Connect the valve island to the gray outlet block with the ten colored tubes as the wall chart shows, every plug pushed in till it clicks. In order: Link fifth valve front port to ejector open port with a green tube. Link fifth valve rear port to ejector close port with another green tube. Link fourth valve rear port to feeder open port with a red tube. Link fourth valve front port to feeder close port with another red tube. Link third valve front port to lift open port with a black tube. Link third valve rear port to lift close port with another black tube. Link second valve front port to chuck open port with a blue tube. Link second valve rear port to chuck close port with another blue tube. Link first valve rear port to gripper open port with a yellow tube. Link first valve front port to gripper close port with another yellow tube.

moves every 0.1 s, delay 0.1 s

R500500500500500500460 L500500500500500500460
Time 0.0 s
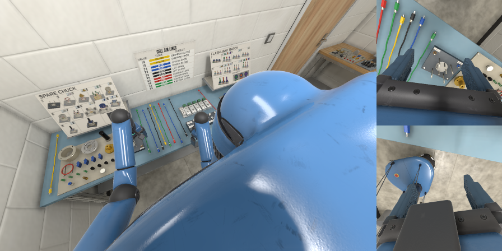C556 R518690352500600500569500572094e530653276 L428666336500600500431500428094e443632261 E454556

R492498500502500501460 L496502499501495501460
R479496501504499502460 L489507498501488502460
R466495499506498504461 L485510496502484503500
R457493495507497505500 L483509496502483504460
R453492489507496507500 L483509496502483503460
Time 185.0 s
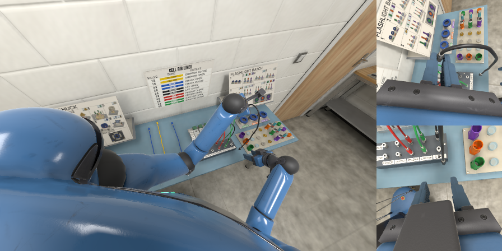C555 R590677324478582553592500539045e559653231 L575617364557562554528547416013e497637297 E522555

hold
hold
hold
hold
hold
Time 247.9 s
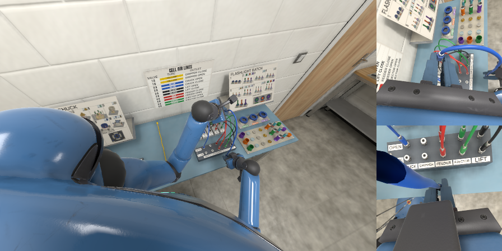C555 R559692326478582553592499539011e554653217 L546617355557563554528547416013e481646291 E522555

R491500502 L483522510494502500500
R488500503 L476530514492502500500
R486500503 L472536515491502500500
R484500504 L470539516490502500500
R483500504 L470540516490501499500
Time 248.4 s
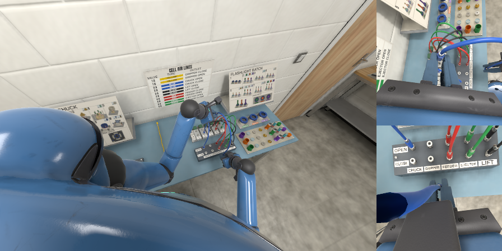C555 R555693327478582553592499539011e554653217 L537629360558568544525537410013e472648290 E522555

R483500504501499501500 L472541516490500498500
R482501504 L475542517490500497500
R480501505 L479544518491499497500
R480501506 L481546518492498498500
R480501505 L483546518492498498500
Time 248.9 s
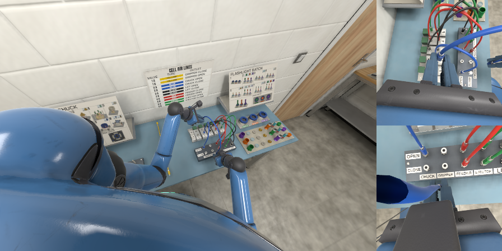C555 R543693330477581553592499540011e556653218 L521656371562573529526516405013e463651287 E522555

R480500504501500501500 L485546519493497497500
R483501506 L487546520494497497500
R487504509 L491546519494497497500
R491505510 L499546517495497497500
R493505511 L506545515497498497500
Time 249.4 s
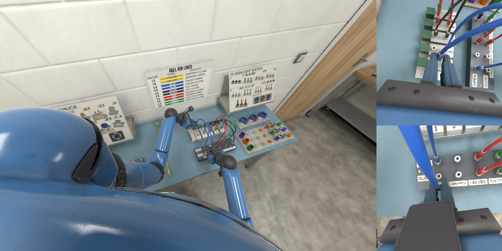C555 R534695334477581554592500540011e556653222 L515682381565572522531501405013e461650290 E522555

R495505510 L510539511499499498500
R496504508 L511529507
L508515503
R500500500
hold
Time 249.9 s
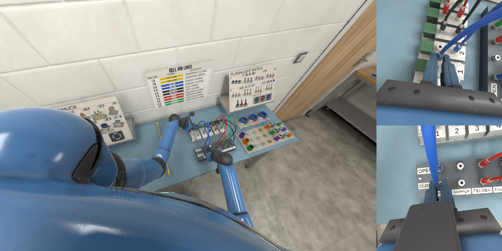C555 R532697337477581554592500540011e555653226 L519698386567571522532499405013e462648295 E522555

hold
L500500500
hold
R499500501 L503500501
R499502502 L506500502
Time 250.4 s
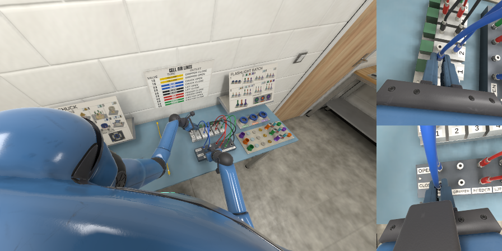C555 R532697338477581554592500540011e556653226 L519698386567571522532499405013e462648295 E522555

R499504503501500500500 L511502504
R498506504 L517504505
R498506503 L517505505500499499500
R500504501 L512505504
L505504502
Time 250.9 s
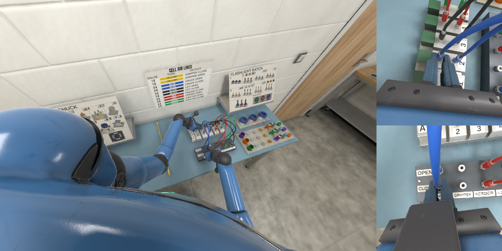C555 R531699339477580555592499540011e555653228 L525700388567571522532499405013e465646299 E522555

R500501499 L502503500
R499502500 L501503500
R500504500 L500505500
R500505500 L500506500
R500508500 L500509500
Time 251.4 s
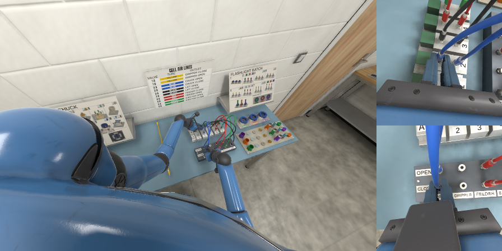C555 R531701340477580555592499540011e556653228 L527702389568570522533499405013e466646300 E522555

R500510500 L500510500
R499512501 L500513500
R499513501 L501514500
hold
hold
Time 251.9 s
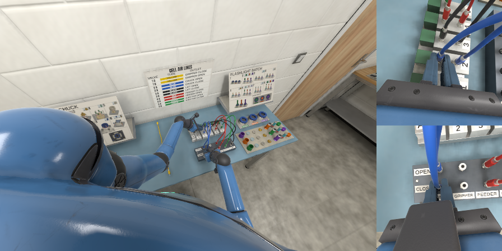C555 R531703341477579556592498540011e556653230 L527704390568569523533500406013e466646302 E522555

R499503501499500500500 L500504500499500501500
R500499500500500500500 L500500500500500500500
R500498500 L500499500
hold
hold
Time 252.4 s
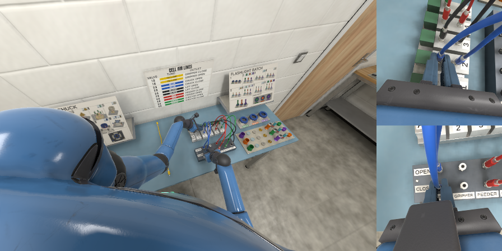C555 R531703339477580556592499540011e555653227 L527704388568569523533499406013e465646299 E522555

R500498500501500500500
hold
R500499501
R500500501500500500515 L500500501500500500514
hold
hold
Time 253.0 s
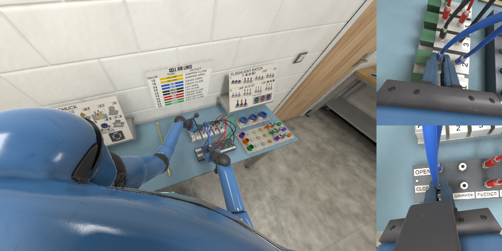C555 R531703339477580556592499540011e555653228 L527704388568569523533499406013e466646300 E522555

hold
hold
hold
R500499498 L499499498
R502493494 L494494497
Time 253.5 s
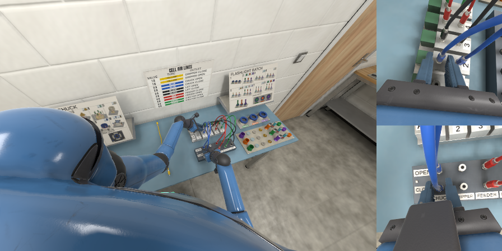C555 R531703340477580556592499540026e555653227 L527704389568569523533499406027e466646300 E522555

R504486490 L488488495
R505479485 L482482493
R508475482500500500519 L478479491
R518476483499500500500 L476483487503503504500
R529478486 L475490483506507510500
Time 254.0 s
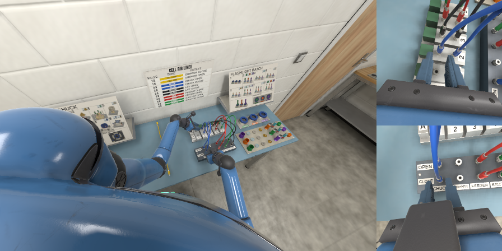C555 R533695334477580556592499540026e556653221 L521698386568569523533499406027e462648294 E522555

R538483490499500500500 L477496482507508513500
R543488494498500500500 L479500482507509513500
R545489495 L480503482507509514500
R545488495499501499500 L480503483507508514500
R545489494499501499500 L480502483507508514500
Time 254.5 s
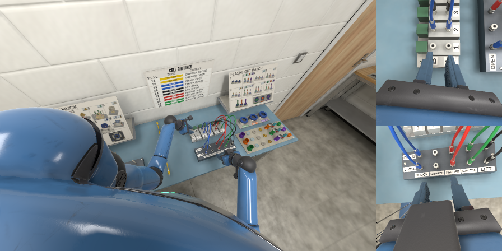C555 R554685328477581554592500540045e555653219 L507694376554580524517518403027e459651284 E522555

R545489494 L479501482507509514500
R544489494 L479501481506509514500
R541490494499500499500 L479501482506509514500
R535492494 L479501482507509514500
R527493496 L478500482507508514500
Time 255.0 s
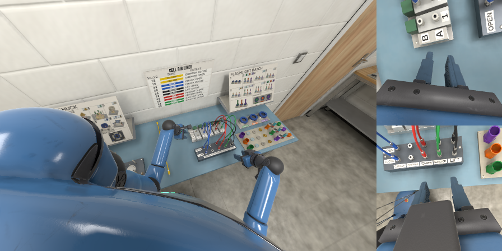C555 R578679324477582553592500539045e556653225 L495695366536589528494532405027e457653272 E522555

R515496497 L478499481506508515500
L478499481506509515500
L478499481506509514500
L478498481506509514500
L478497481506509514500
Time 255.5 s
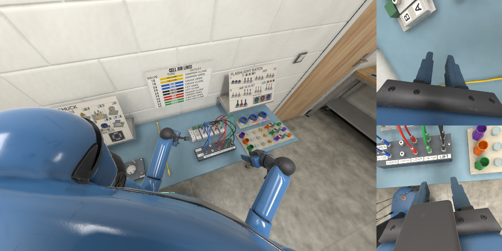C555 R586677323478582553592499539045e558653228 L483695356516592535468538413027e454653259 E522555

L478497482505508514500
L478497482505508515500
L478496482505509515500
R500500500 L478495482505509514500
L478495482505509514500
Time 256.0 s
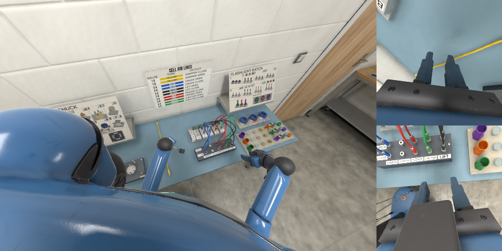C555 R586677323478582553592499539045e557653228 L470693345497590544444534425027e449651244 E522555

L478494482505509515500
L478493482504509515500
L478493482504509515500
L478493482504509515500
L478493482504509515500
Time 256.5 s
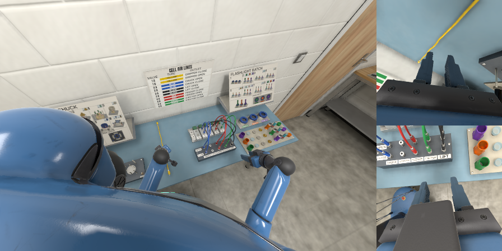C555 R586677323478582553592499539045e558653228 L458689335481583553423521439027e443645229 E522555

L478492482504509515500
L479491483504509514500
L481493484503508513500
L488496491502504508500
L496498498501501503500
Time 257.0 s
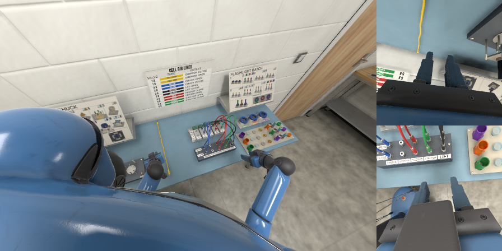C555 R586677323478582553592499539045e558653228 L446685325470572563411502455027e437635214 E522555

hold
hold
hold
B498502500
L500500499 B495506500
